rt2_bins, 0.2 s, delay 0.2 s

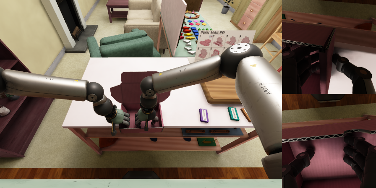R 438 -28 820, 0 1 -100, -1 100 1, 58, tips 0 -39 144, 23 37 147, 0 37 147, -23 37 147. L 435 112 830, 15 -19 -97, 0 98 -19, 19, tips 0 13 144, 23 -25 146, 0 -24 146, -23 -23 145. Base. Head 0 52. Camera 128 1 1484, 62 0 -79, 0 -100 0

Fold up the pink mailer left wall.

0 131 128 146 128 128 129 134 128 127 128 128 128 128 128 129 128 128 128 128 129 127 128 128 128 128 246 128 128 128 128 128 128 128 128 128 128 128 128 128 128 128 128 128
